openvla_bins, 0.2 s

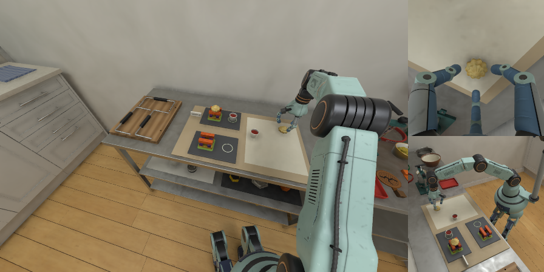R 458 -65 751, 0 67 75, 16 -74 66, 64, tips 0 -40 147, 34 20 147, -34 20 147. Base. Camera 581, 0 -66 -75

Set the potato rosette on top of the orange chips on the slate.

128 133 134 128 128 128 114 128 128 128 128 128 128 128 128 128 128 128 128
